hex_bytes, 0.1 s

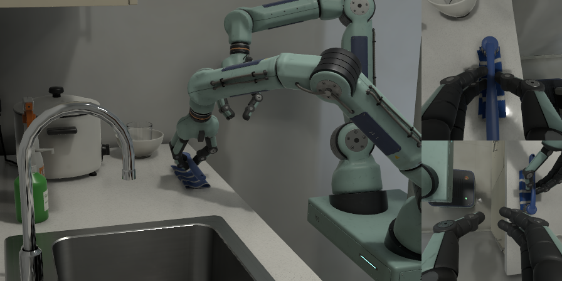R 86 480 2050, -2 92 -39, -96 -13 -23, 28, tips 0 -26 177, 15 25 178, -15 24 178. L -51 578 1888, -15 85 51, 96 0 28, 10, tips 0 16 176, 15 -17 178, -15 -16 178. Camera 1544, 0 27 96, 100 -1 0

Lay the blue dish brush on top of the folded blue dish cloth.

800800800800800800CFE8008008008008008008008008007E180082C800800800FFF800800800800800800800800800
